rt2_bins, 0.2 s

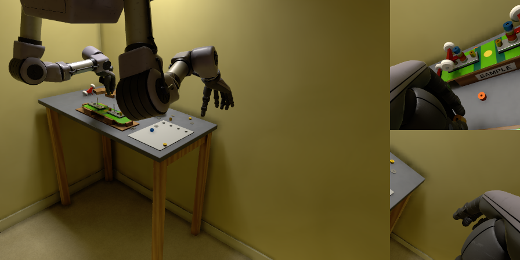R 306 -329 1006, 0 0 -100, 100 0 0, 96, tips 15 -12 123, 26 105 124, 5 106 125, -16 106 122, -40 102 103. L 355 304 908, 0 0 -100, -92 -39 0, 5, tips 15 -36 124, 21 -56 125, 5 -55 125, -12 -43 56, -28 -40 51. Base. Camera -499 -775 1348, 76 48 -43, 57 -82 8

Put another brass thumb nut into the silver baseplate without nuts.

0 128 128 128 128 128 128 0 128 128 128 128 128 128 128 128 128 128 128 128 128 128 128 110 138 138 128 128 167 255 128 128 128 128 128 128 128 128 128 128 128 128 128 128 128 128 128 128
